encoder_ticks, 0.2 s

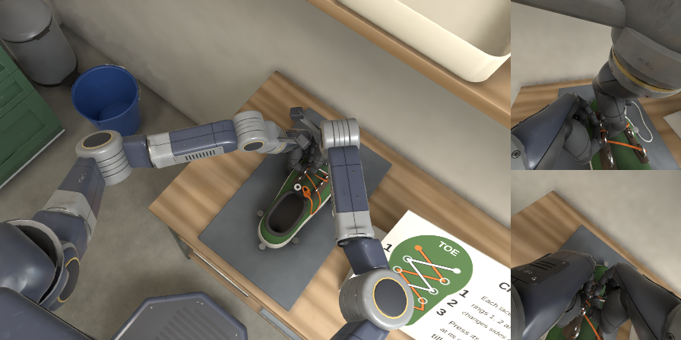R joints -2 80 -81 39 67 -77 43, 617 10 88, -39 1 -92, 92 -1 -39, 0, tips 17 36 107, 19 52 108, 7 43 68, -10 41 60, -22 40 54. L joints 28 58 -73 74 54 -54 59, 615 28 81, -9 -57 -81, -98 -10 17, 0, tips 17 -36 106, 19 -53 107, 7 -44 74, -10 -40 65, -21 -39 59. Torso joints 566. Base. Camera 197 -62 1011, 32 18 -93, 62 -78 6
2022,2958,1128,2494,2813,1169,2539,0,17,36,107,19,52,108,7,43,68,-10,41,60,-22,40,54,2371,2713,1216,2887,2659,1432,2724,0,17,-36,106,19,-53,107,7,-44,74,-10,-40,65,-21,-39,59,566,0,0,2048

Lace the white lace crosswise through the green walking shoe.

2023,2958,1128,2494,2813,1169,2539,0,17,36,107,19,52,108,7,43,68,-10,41,60,-21,40,54,2370,2713,1216,2888,2657,1432,2725,0,18,-39,105,20,-50,106,7,-44,71,-10,-40,63,-21,-39,57,566,0,0,2048
